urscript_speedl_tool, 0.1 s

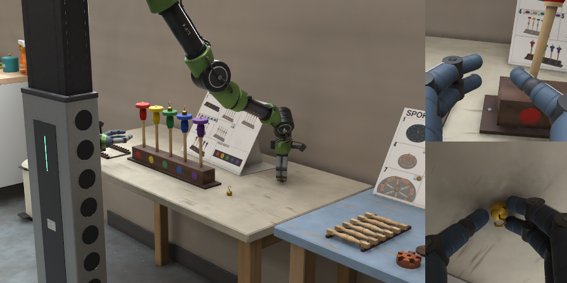R 257 717 2146, -1 100 -2, -19 -2 -98, 16, tips 0 -16 145, 12 18 147, -12 15 147. L -359 633 2408, 74 0 68, 68 0 -74, 28, tips 0 23 146, 12 -22 147, -12 -22 147. Base. Camera 740, 0 26 96, 100 0 0

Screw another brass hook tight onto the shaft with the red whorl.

speedl(in_tool([0.003, -0.006, 0.004, 0.00, 0.00, 0.00]), a=5) # right
rq_move(229) # right
set_thumb([0.000, 0.000, 0.000]) # right
set_index([0.000, 0.012, 0.000]) # right
set_middle([0.000, 0.000, 0.000]) # right
speedl(in_tool([0.000, 0.000, 0.000, 0.00, 0.00, 0.00]), a=5) # left
rq_move(198) # left
set_thumb([0.000, 0.000, 0.000]) # left
set_index([0.000, 0.000, 0.000]) # left
set_middle([0.000, 0.000, 0.000]) # left
set_base([0.000, 0.000, 0.00])
